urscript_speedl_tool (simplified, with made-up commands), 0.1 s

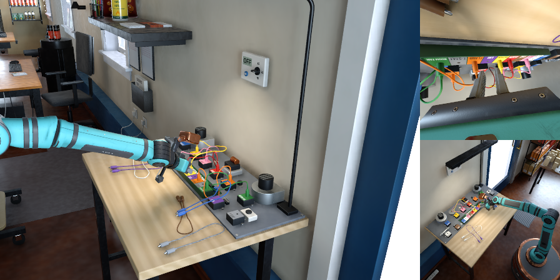R -82 714 1408, 43 63 65, -83 -1 56, 20. Camera 802, 1 38 93, 100 -2 0

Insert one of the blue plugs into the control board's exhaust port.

speedl(in_tool([0.071, -0.081, -0.060, 0.29, 0.68, 0.32]), a=5)
rq_move(207)
